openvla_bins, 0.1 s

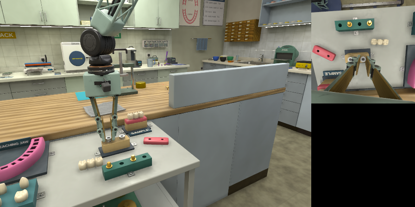R -185 118 722, 2 95 31, -96 10 -25, 22. Camera 408, -1 -95 -31

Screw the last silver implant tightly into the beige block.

128 129 128 128 158 138 0
